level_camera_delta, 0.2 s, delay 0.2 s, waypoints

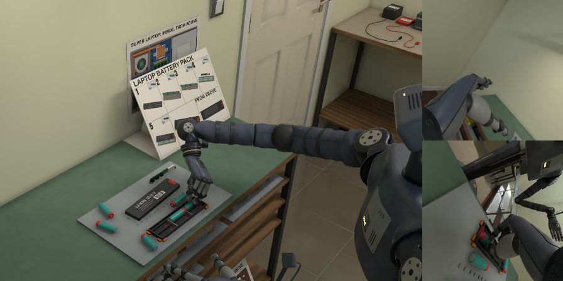R 11 1077 1287, -34 84 -43, 79 0 -62, 0, tips 15 39 123, 16 57 124, 6 43 73, -10 40 65, -21 39 59. L 15 799 754, -58 17 80, 81 23 54, 96, tips 15 12 123, 21 -106 124, 4 -106 125, -13 -107 122, -28 -104 102. Camera 1113, 4 55 83, 100 -7 0

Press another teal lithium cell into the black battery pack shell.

R500504500500500500500t501504499i500498500m500500499r500500499l500500499 L500500501500500500500
